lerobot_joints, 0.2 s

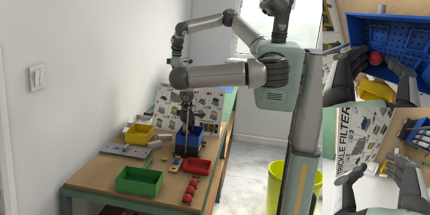R joints 132 38 -140 90 -70 32 17, 574 -341 330, -1 -1 -100, -45 89 0, 44, tips 0 -32 145, 23 30 147, 0 30 147, -23 30 147. L joints 82 6 -103 92 -59 -7 84, 448 -129 106, 0 -31 -95, 0 95 -31, 42, tips 0 30 146, 23 -28 147, 0 -30 147, -23 -27 147. Torso joints 771. Base. Camera 151 1503 739, 25 -92 -29, -96 -28 4
{"right_j1.pos": 132.0, "right_j2.pos": 37.7, "right_j3.pos": -139.7, "right_j4.pos": 90.2, "right_j5.pos": -69.6, "right_j6.pos": 31.8, "right_j7.pos": 17.1, "right_grip.pos": 35, "right_thumb_x.pos": 0.0, "right_thumb_y.pos": -31.7, "right_thumb_z.pos": 145.1, "right_index_x.pos": 23.0, "right_index_y.pos": 29.9, "right_index_z.pos": 146.5, "right_middle_x.pos": 0.0, "right_middle_y.pos": 29.9, "right_middle_z.pos": 146.5, "right_ring_x.pos": -23.0, "right_ring_y.pos": 29.9, "right_ring_z.pos": 146.5, "left_j1.pos": 82.2, "left_j2.pos": 5.6, "left_j3.pos": -102.9, "left_j4.pos": 92.1, "left_j5.pos": -58.7, "left_j6.pos": -7.0, "left_j7.pos": 84.2, "left_grip.pos": 34, "left_thumb_x.pos": 0.0, "left_thumb_y.pos": 29.9, "left_thumb_z.pos": 145.8, "left_index_x.pos": 23.0, "left_index_y.pos": -27.5, "left_index_z.pos": 146.6, "left_middle_x.pos": 0.0, "left_middle_y.pos": -30.1, "left_middle_z.pos": 147.2, "left_ring_x.pos": -23.0, "left_ring_y.pos": -27.4, "left_ring_z.pos": 146.6, "t1.pos": 771.0, "forward.pos": 0.0, "left.pos": 0.0, "turn_left.pos": 0.0}

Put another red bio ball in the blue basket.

{"right_j1.pos": 132.0, "right_j2.pos": 37.7, "right_j3.pos": -139.7, "right_j4.pos": 90.2, "right_j5.pos": -69.6, "right_j6.pos": 31.8, "right_j7.pos": 17.1, "right_grip.pos": 35, "right_thumb_x.pos": 0.0, "right_thumb_y.pos": -31.4, "right_thumb_z.pos": 144.8, "right_index_x.pos": 23.0, "right_index_y.pos": 30.4, "right_index_z.pos": 146.6, "right_middle_x.pos": 0.0, "right_middle_y.pos": 30.4, "right_middle_z.pos": 146.6, "right_ring_x.pos": -23.0, "right_ring_y.pos": 30.4, "right_ring_z.pos": 146.6, "left_j1.pos": 82.3, "left_j2.pos": 5.6, "left_j3.pos": -102.8, "left_j4.pos": 92.1, "left_j5.pos": -58.8, "left_j6.pos": -6.9, "left_j7.pos": 84.3, "left_grip.pos": 34, "left_thumb_x.pos": 0.0, "left_thumb_y.pos": 30.9, "left_thumb_z.pos": 144.8, "left_index_x.pos": 23.0, "left_index_y.pos": -27.6, "left_index_z.pos": 146.5, "left_middle_x.pos": 0.0, "left_middle_y.pos": -30.0, "left_middle_z.pos": 146.2, "left_ring_x.pos": -23.0, "left_ring_y.pos": -28.5, "left_ring_z.pos": 146.6, "t1.pos": 771.0, "forward.pos": 0.1, "left.pos": 0.1, "turn_left.pos": 0.0}
